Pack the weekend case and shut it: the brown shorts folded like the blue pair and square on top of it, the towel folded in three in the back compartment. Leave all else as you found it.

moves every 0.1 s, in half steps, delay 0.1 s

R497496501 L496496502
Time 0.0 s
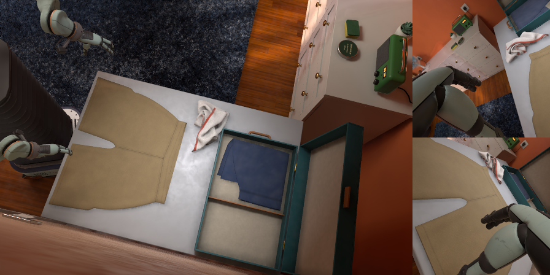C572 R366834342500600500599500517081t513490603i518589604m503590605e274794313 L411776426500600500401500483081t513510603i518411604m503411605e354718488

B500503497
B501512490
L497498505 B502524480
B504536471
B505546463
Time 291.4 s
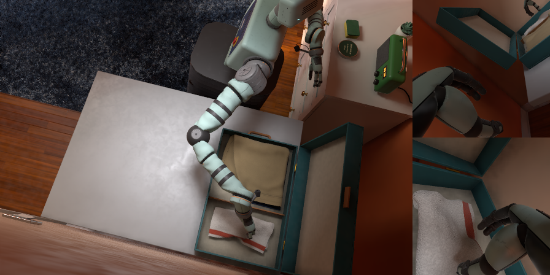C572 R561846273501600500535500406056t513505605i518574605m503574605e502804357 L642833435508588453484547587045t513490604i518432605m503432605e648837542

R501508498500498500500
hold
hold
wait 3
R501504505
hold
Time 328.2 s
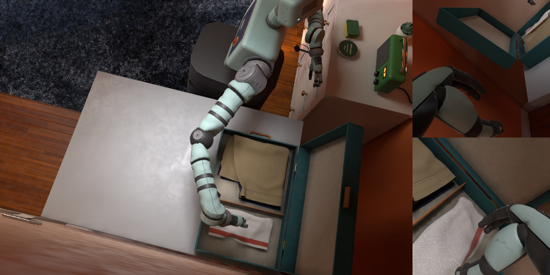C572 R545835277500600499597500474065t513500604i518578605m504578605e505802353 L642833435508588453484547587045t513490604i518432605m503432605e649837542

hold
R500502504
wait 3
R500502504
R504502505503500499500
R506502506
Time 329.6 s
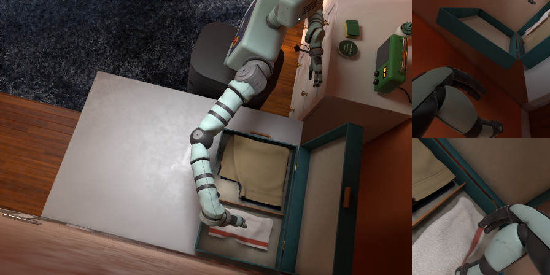C572 R545835277500600500597500474065t513500604i518578605m504578605e505802353 L642833435508588453484547587045t513490604i518432605m503432605e649837542

R511538493493500500500
R512542491493500500500
R511540493493500500500
R509532496495500501500
R508522498495498501500
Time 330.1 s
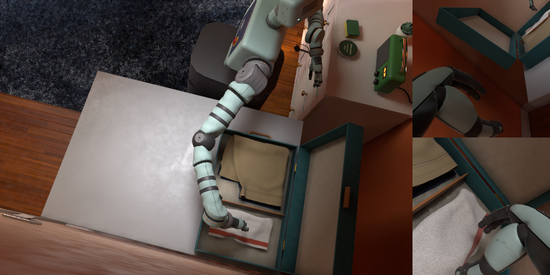C572 R548845273499600494597500474065t513500604i518578605m504578605e508808353 L642833435508588453484547587045t513490604i518432605m503432605e649837542

R504512500
R500506504500500500500
hold
R498502503
hold
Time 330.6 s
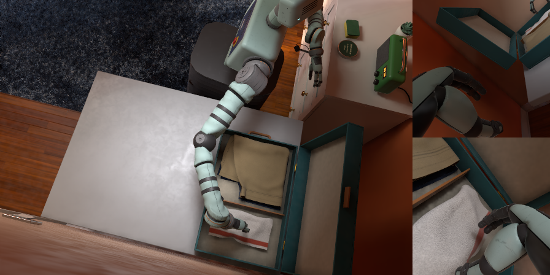C572 R549848273498600491597500474065t513500604i518578605m504578605e508809353 L642833435508588453484547587045t513490604i518432605m503432605e649837542

hold
Rt500504500i500497500m500497500
R499504506500502500500t500509500i500492500m500492500
R499508506501506498500t500513500i500488500m500488500
R497510505501510498500t500512500i500488500m500488500
R496510507503512499500t500503500i500498500m500499500
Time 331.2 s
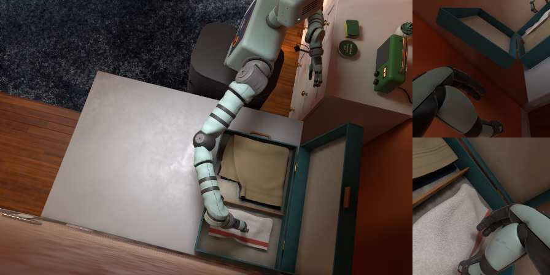C572 R549849273498600492596499471047t513510604i518569605m504569605e508810354 L642833435508588453484547587045t513490604i518432605m503432605e649837542

R496512507503514499500t501513498i499492499m500496499
R496512507501514498500t500502500i500496500m500496500
R498512508501514498500t500503500i500496500
R496514507503514499500t500503500i500497500m500499500
R497512505504514498500t501515497i500490498m500496499
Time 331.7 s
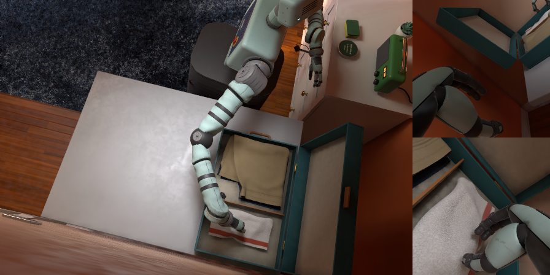C572 R548851274497600493591500459032t513517604i518562605m504562605e506811356 L642833435508588453484547587045t513490604i518432605m503432605e649837542

R497512505501514498500t499499500i500501500m499499500
R497514505501512498500i500503501
R497514505501508498500i500506501
R497512505501504498500t500496501
R497512505500502500500
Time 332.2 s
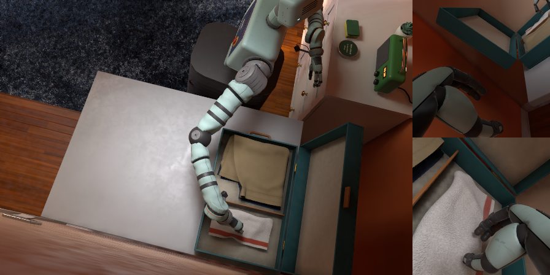C572 R548854274498600495586499449031t512518604i518561605m503561605e504813358 L642833435508588453484547587045t513490604i518432605m503432605e648837542

R497512505500502500500
R497514505
R495514504
R495514504500502500500
R495512504
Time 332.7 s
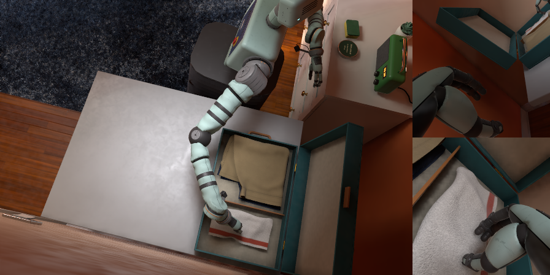C572 R547858274497600495585499447032t513517605i518562605m503561605e504815360 L642833435508588453484547587045t513490604i518432605m503432605e648837542

R495512504
R498512503
R498514503501502498500
R495514504
R495514504
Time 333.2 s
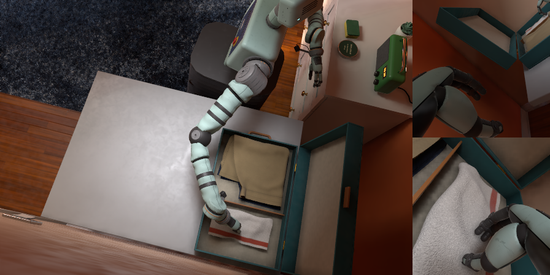C572 R546861275498600495584499446032t513517605i518562605m503561605e504816360 L642833435508588453484547587045t513490604i518432605m503432605e648837542

R495512504m501500500
R495512504502502501500
R498512503
Rm500501500
Ri500499500
Rt500498500
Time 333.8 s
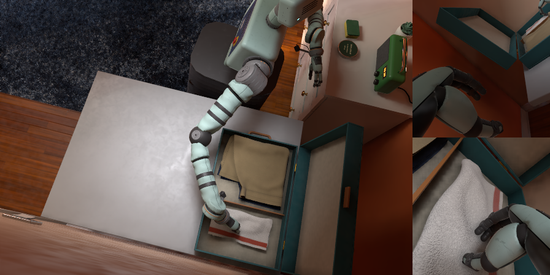C572 R546862275497600495584500445031t513518605i518562605m503561605e505817360 L642833435508588453484547587045t513490604i518432605m503432605e649837542

hold
R497500505500498500500t500492500i500506500m500508501
R495492504t500484500i500514500m501516501
R495484504501496498500t500480499i500518499m501520500
R492474505t500482498i500516499m501517499
R490470505500494500500t500493499i500505499m500504499
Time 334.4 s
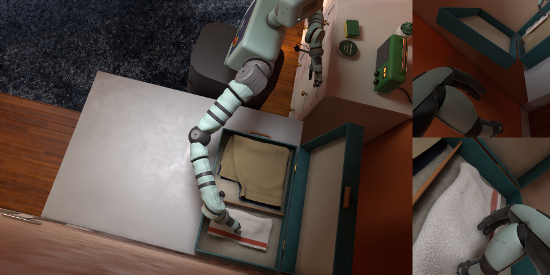C572 R545859275498600495585499447062t513502604i518576605m504577605e504816360 L642833435508588453484547587045t513490604i518432605m503432605e649837542

R487470506501492498500t500502500i500498500m499497500
R480472506502490497500t500506501m499494501
R475476506501488494500i500497501
R471480506501486491500m500498500
R467482508501486491500
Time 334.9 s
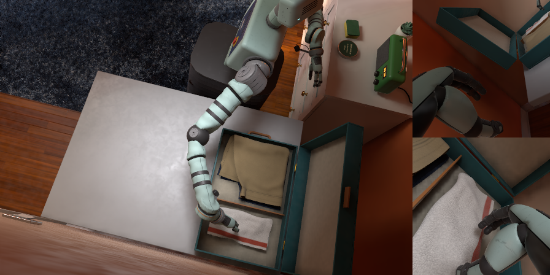C572 R540851276502600495589497455061t513502604i518576605m503576606e502812360 L642833435508588453484547587045t513490604i518432605m503432605e649837542

R466482510502486492500
R464484509502486492500
R463488508500486493500
R461492507498488492500
R461496507498490492500
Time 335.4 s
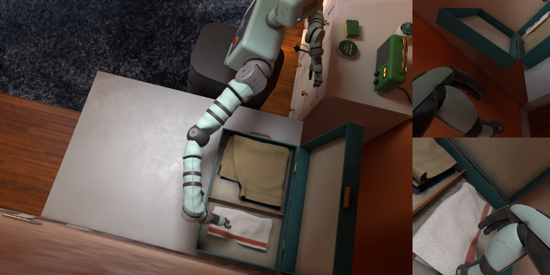C572 R531846277510599496594489467060t513503604i518576605m503576605e502809358 L642833435508588453484547587045t513490604i518432605m503432605e649837542

R463498508498490492500
R468500506499490495500
R474500505500494496500
R482500503
R492500502500498500500
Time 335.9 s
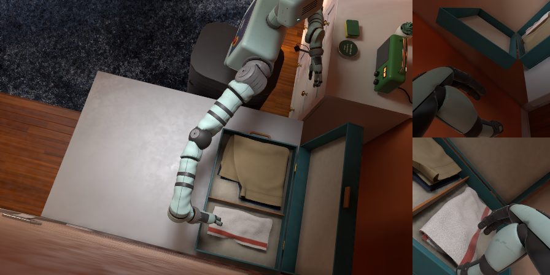C572 R523845279517598496595482475060t513503604i518576605m503576605e504807356 L642833435508588453484547587045t513490604i518432605m503432605e649837542

hold
hold
hold
R496502502
R496502500
R495500497
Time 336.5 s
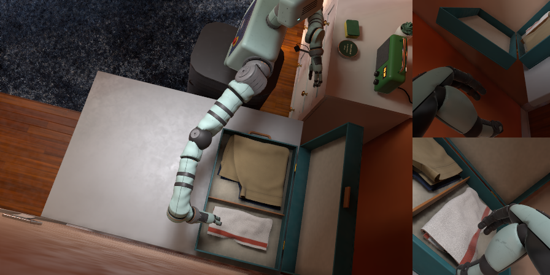C572 R522845279517598496595483475060t513503604i518576605m503576605e504806356 L642833435508588453484547587045t513490604i518432605m503432605e649837542

hold
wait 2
Rt500506500i500495500m500494500
Rt500512500i500490500m500489500
Rt500512500i500489500m500488500
Rt500511500i500489500m500488500
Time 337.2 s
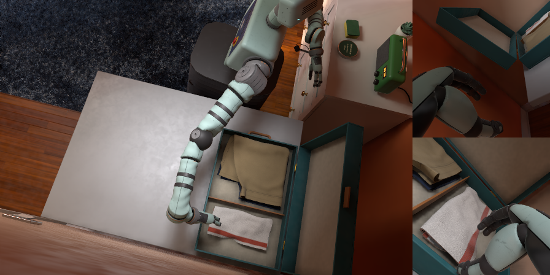C572 R522845278517598496595483475051t513507604i518571606m504571605e505806355 L642833435508588453484547587045t513490604i518432605m503432605e649837542

Rt500510500i500488500m500488500
Rt500510500i500494500m500495500
Rt500503500i500494500m500495500
Rt500503500
Rt500502499i500496499
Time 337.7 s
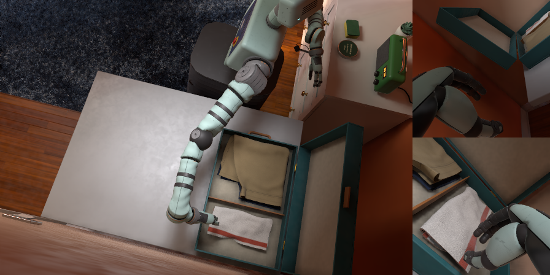C572 R522845278517598496595483475023t513522605i518558606m504557605e505806355 L642833435508588453484547587045t513490604i518432605m503432605e649837542

Rt501512497i500491498m500495499
Rt500502500i500498500m500499500
Rt500508498i500495499m500497499
Rt499496502i500504501m500502501
Rt499496501m500502500
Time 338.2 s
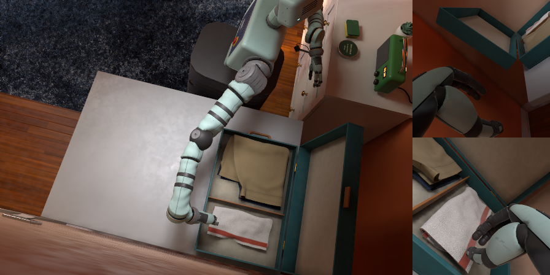C572 R522845278517598496595483475010t513529603i518550605m504553605e505806355 L642833435508588453484547587045t513490604i518432605m503432605e649837542

hold
R499504502t500493500i500506500m500505500
R501506503t500489500i500511500m500510500
R505508503499500497500t500485500i500516500m500515500
R511510505t500485500i500515500m500515500
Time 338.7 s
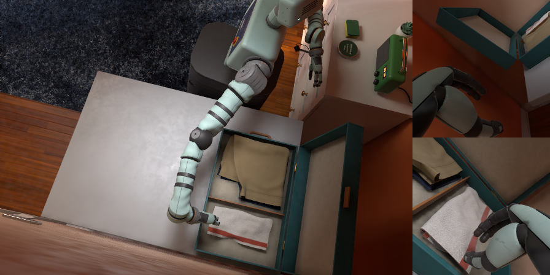C572 R523846279518598495595482475035t512516605i518563605m503563605e504807355 L642833435508588453484547587045t513490604i518432605m503432605e649837542

R516514505499502497500
R517516506500502496500
R517516506500500496500
R516514505500500496500
R511512505500500496500
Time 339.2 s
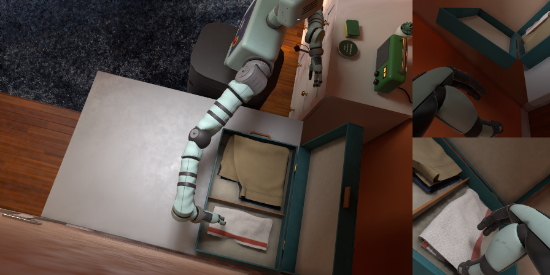C572 R528849279520598495595479475055t512506604i518573605m503573605e504811358 L642833435508588453484547587045t513490604i518432605m503432605e649837542

R507508504499500497500
R505506503
R501504503
hold
hold
hold
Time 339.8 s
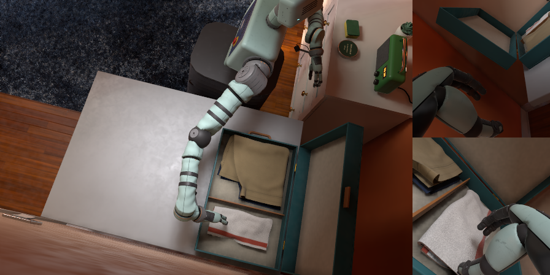C572 R530850280521598494594478474055t512506604i518573605m503573605e504813359 L642833435508588453484547587045t513490604i518432605m503432605e649837542

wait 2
R497506501
R496510502
R498510503499500497500
R499512502
R499512502
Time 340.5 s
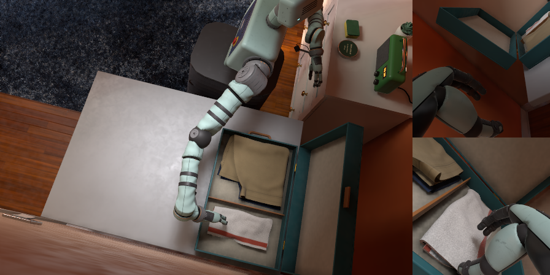C572 R530852280522597494594477475055t512506604i518573605m503573605e504814359 L642833435508588453484547587045t513490604i518432605m503432605e649837542

R498512503
R496514502
R496512502
R498512503499500497500
R499512502
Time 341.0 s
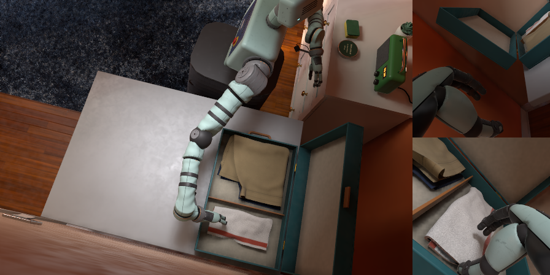C572 R530855280523597494594476475055t512506604i518573605m503573605e505815359 L642833435508588453484547587045t513490604i518432605m503432605e649837542

R497512501
R496512502
R498512503
R498514503
R496514502
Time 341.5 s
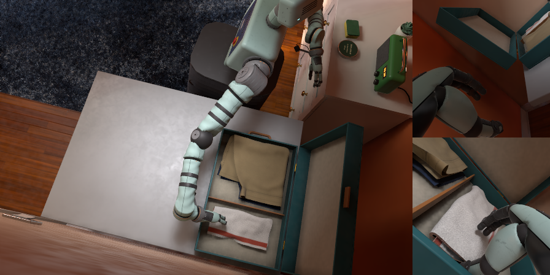C572 R530858281524597494594475475055t512506604i518573605m503573605e506817359 L642833435508588453484547587045t513490604i518432605m503432605e649837542

R497512501499498497500
R496512502
R496514502
R496514502t500498500
R495498501 L496498502500500500500
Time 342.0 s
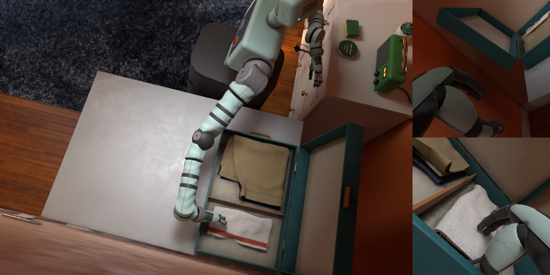C572 R530861281524597493594475476054t512507605i518573605m503573605e508817358 L642833435508588453484547587045t513490604i518432605m503432605e648837542

Rt501498500
Rt501498500 L493502500
hold
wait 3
R497504501t500498499
R498506499
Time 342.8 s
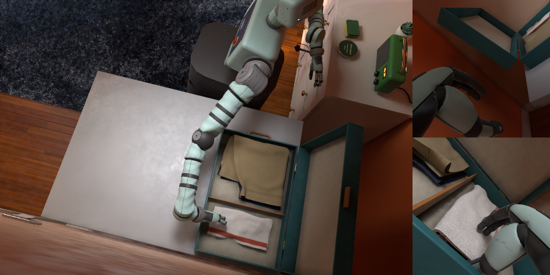C572 R530860281525597494594475476055t513506605i518573605m503573605e507817358 L643833435508588453484548586045t513490604i518432605m503432605e649836542

R499508497500502500500
R500508496
R500510496
R503508495499500497500
R505506496498500492500
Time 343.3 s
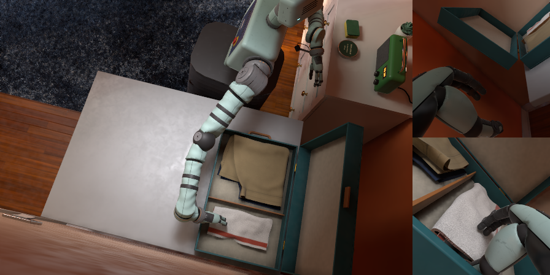C572 R531861279524597493593475475056t513505604i518573605m503573605e509817357 L642833435508588453484548586045t513490604i518432605m503432605e649836542

R507502497497500489500t500501500
R507500500497500489500t500501501
R507498500497500489500
R505498499498500492500
R505500499498500492500t500501500
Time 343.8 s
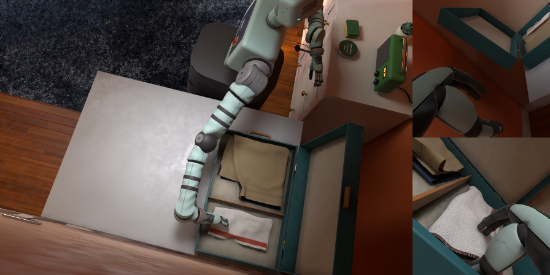C572 R534862278532594491591466475056t513505604i518573605m503573605e511818356 L642833435508588453484548586045t513490604i518432605m503432605e649836542

R505500499
R503500499499500497500
R500502500499500497500
hold
hold
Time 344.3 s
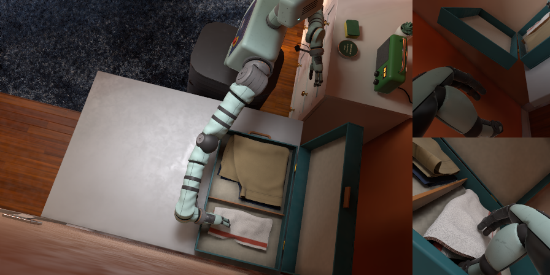C572 R535861278537592490589462476055t513505605i518573605m503573605e512819355 L642833435508588453484548586045t513490604i518432605m503432605e649836542

hold
R496500502
R493502503501500503500
R493502503501500505500
R495502501503498507500
R493504503503498507500
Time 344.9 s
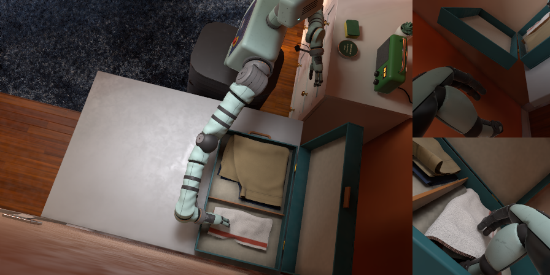C572 R535861278535593490590464475055t513505605i518573605m503573605e511819356 L642833435508588453484548586045t513490604i518432605m503432605e649836542

R492504502502500508500
R491502504504500509500
R491502504504500509500
R491502504504500509500
R492500502504500509500
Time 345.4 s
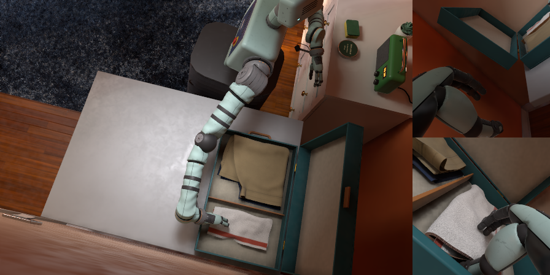C572 R533862278527596493593472475055t513506605i518573605m503573605e510818356 L642833435508588453484548586045t513490604i518432605m503432605e649836542

R493498503502498508500
R493494503501498505500
R493492503502500504500
R493490503502500504500
R496490502501500503500
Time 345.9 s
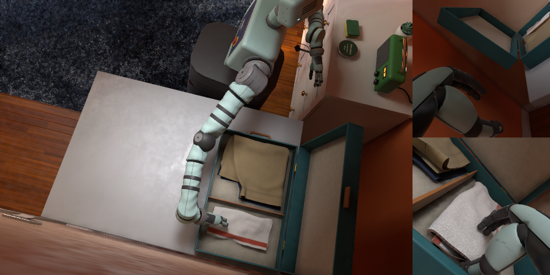C572 R531860279520598495595479475055t513506605i518573605m503573605e509816356 L642833435508588453484548586045t513490604i518432605m503432605e649836542

R496490502501500503500
R496492502501500503500
R496492502501500503500
R496494502
R496498502
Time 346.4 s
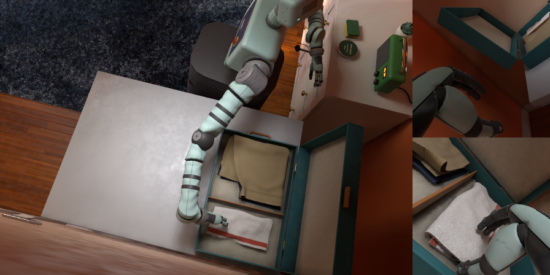C572 R531857279517598496595482475055t513506605i518573605m503573605e507815357 L642833435508588453484548586045t513490604i518432605m503432605e649836542

hold
hold
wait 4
R501502503
hold
hold
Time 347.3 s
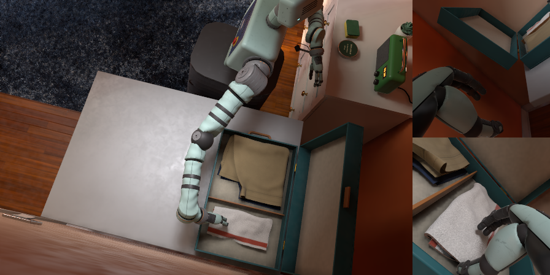C572 R531857279517598496595483475055t513506605i518573605m503573605e507815357 L642833435508588453484548586045t513490604i518432605m503432605e649836542

R496498502
R497488501502500501500
R500476500
R500466500501500503500
R501458503
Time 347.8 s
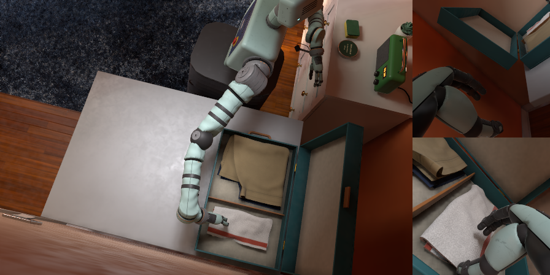C572 R531853279516599496595484475055t513506605i518573605m503573605e506813357 L642833435508588453484548586045t513490604i518432605m503432605e649836542

R502452504501500505500
R505448503501500505500
R510446503503500507500
R511446505504500509500
R512446507504500509500
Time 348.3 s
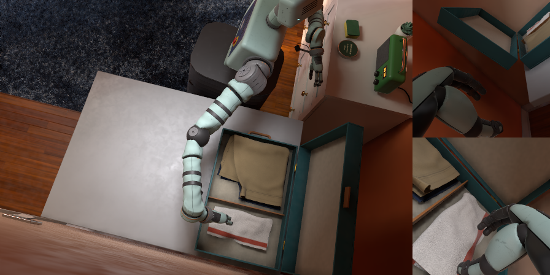C572 R533838279509600498596490474055t513506605i518573605m503573605e502806358 L642833435508588453484548586045t513490604i518432605m503432605e649836542

R514448508502500508500
R512454507502500508500
R510458506503500507500
R509466508502500504500
R508472507502498504500
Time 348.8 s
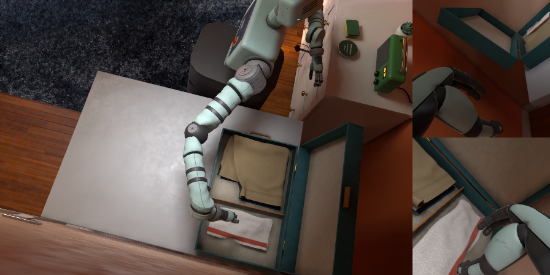C572 R536825280501600499596499474055t513506605i518573605m503573605e499797357 L642833435508588453484548586045t513490604i518432605m503432605e649836542

R502484504
hold
hold
L493502500
R498494503e522486479 L492492502e512474500
R498478503e520474479 L492478502e510456503
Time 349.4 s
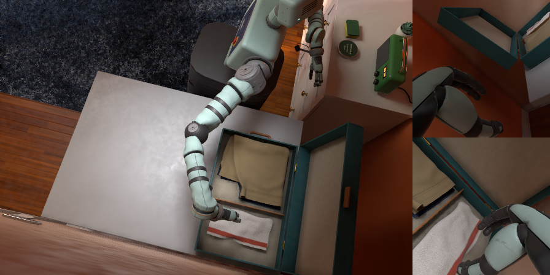C572 R537822281500600500597500474055t513506605i518573605m503573605e499794356 L642833435508588453484548586045t513490604i518432605m503432605e649836542

R497464505499500497500e518462478 L492464502499500497500e506438506
R497456505e519456476 L492456502e509428505
R498452503e521450473 L492452502e512424503
R498458503e523452474 L493458500e508430502
R498460503e523454474 L494462499e505432503
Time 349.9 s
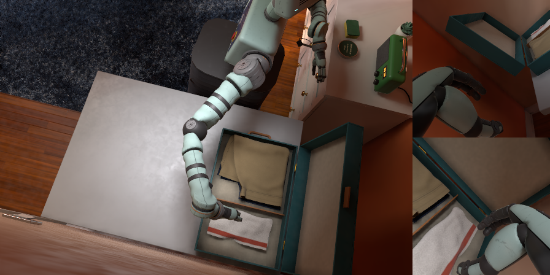C572 R536811281501600500597499474055t513506605i518573605m503573605e497785356 L642821436509587452484548586045t513490604i518432605m503432605e648824544

R501462503e523454474 L495464501e505434503
R501466503e523456474 L493466503e505438503
R500468504e525458475 L492470502e506440501
R500466504e526458473 L493470500e507438500
R500464504e527456474 L495468501e507436500
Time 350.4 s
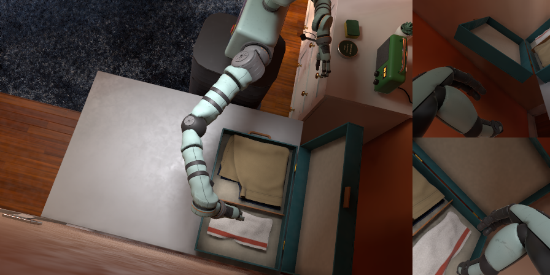C572 R537800281501600500597499474055t513506605i518573605m503573605e496774356 L642810435509587452484548586045t513490604i518432605m503432605e646810545

R500466504502500501500e527456474 L495468501502502501500e507436500
R500474504e530460474 L495476501e503442499
R500488504e530474474 Le505456499
hold
hold
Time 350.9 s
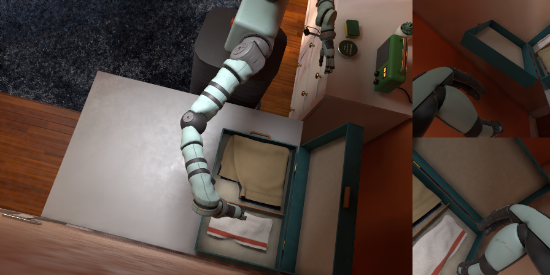C572 R537792281500600500597500474055t513506605i518573605m503573605e495766356 L642803435508588453484548586045t513490604i518432605m503432605e643798547

R502502504
hold
Rt500499500i500501500
R505496508t500494500i500506500m500506500
R518486513499500497500t500488500i500512500m500512500
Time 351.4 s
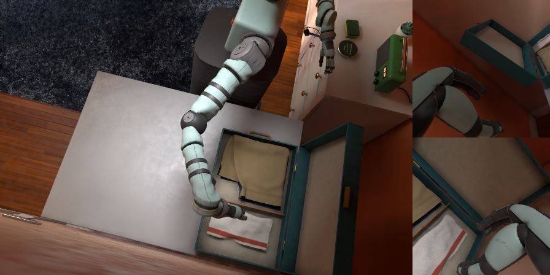C572 R537792281500600500597500474055t513505605i518573605m503573605e495766356 L643803435508588453484548586045t513490604i518432605m503432605e643798547

R532476517500500496500t500485499i500514499m500515500
R541472521500500493500m500511500
R546468524498500492500i500505499
R550464526498498492500
R554460526499498490500
